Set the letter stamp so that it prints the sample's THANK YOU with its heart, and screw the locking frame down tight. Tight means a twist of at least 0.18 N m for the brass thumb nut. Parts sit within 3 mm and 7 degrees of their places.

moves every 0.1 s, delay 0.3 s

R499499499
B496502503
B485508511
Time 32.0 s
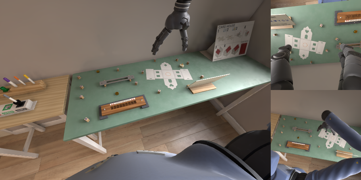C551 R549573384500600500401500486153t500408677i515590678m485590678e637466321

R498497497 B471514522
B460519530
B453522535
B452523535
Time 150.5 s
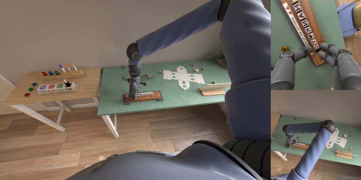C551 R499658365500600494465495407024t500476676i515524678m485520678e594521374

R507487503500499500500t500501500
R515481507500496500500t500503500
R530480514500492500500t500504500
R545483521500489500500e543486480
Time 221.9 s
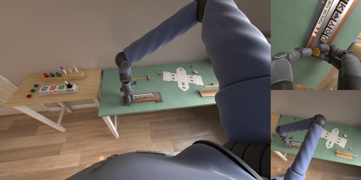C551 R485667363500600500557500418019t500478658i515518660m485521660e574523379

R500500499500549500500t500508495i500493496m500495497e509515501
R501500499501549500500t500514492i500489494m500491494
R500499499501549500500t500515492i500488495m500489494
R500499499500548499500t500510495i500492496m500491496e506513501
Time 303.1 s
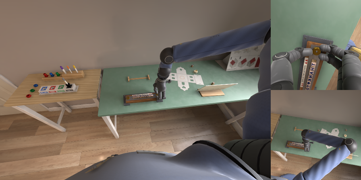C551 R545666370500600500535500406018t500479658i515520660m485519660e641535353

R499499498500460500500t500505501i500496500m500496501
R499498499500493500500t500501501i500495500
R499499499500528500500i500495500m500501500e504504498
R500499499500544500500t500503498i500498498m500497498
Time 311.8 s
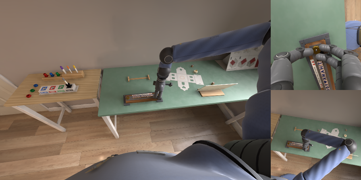C551 R545666370500600500479500402011t500481658i515519661m485511659e642538353

Rt500503498i500496498m500498499
Rt500499500i500501500m500501500
Rt500497500i500503500m500502500
Rt500496500i500504500m500504500
Rt500495500i500505500m500506500
Rm500510501
Rt500499500i500500499
hold
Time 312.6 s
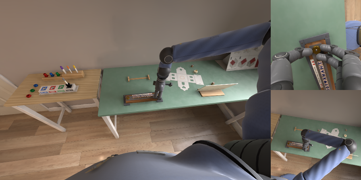C551 R544666370500600500479500402018t500478658i515522661m485513659e642538353

hold
R499498499
R500496499500501500500
R500493499500502500500
R499487499
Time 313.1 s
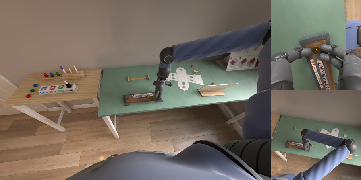C551 R544666370500600500479500402025t500476658i515523660m485522660e642538353

R499481499t500496500i500504500m500505500
R499474499t500492501i500508500m500508500
R499470499
R499468499t500496500e502480494
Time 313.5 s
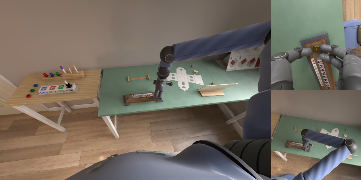C551 R545663370500600500477500403025t500476658i515523660m485522660e642536352

R499471499e501473494
R499476499e498472495
R499483499e499482496
R499491499
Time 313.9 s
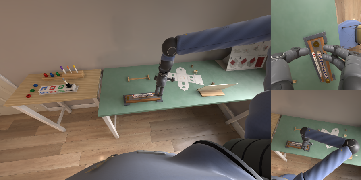C551 R544651370500600500477500403039t500469659i515530660m485530660e644529350

hold
hold
hold
R499498499
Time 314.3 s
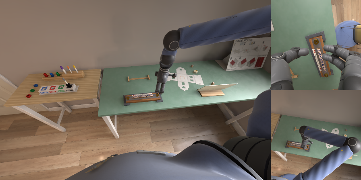C551 R545644370500600500477500403040t500469658i515531660m485530660e643520349

hold
hold
hold
hold
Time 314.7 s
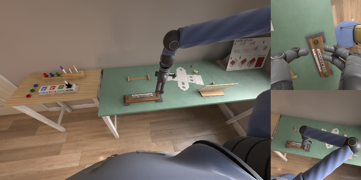C551 R545644370500600500477500403040t500469658i515531660m485530660e643520349

hold
hold
hold
hold
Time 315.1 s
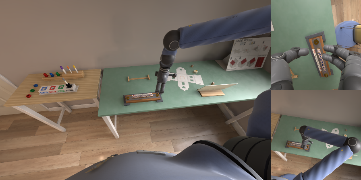C551 R545644370500600500477500403040t500469658i515531660m485530660e643520349

hold
hold
hold
hold
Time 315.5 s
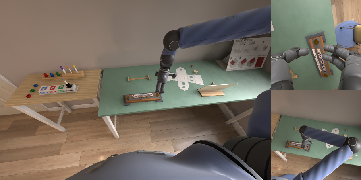C551 R545644370500600500477500403040t500469658i515531660m485530660e643520349

done
